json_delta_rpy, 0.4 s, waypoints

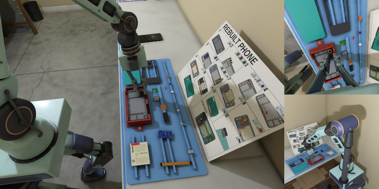R 398 196 43, 14 -20 -97, 99 0 14, 14. Camera 369 -263 578, 4 63 -78, 99 -11 -3

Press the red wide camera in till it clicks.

{"arm": {"position": {"x": 1.1, "y": 1.2, "z": 5.7}, "rotation": {"roll": 2.9, "pitch": 1.9, "yaw": 0.3}}}
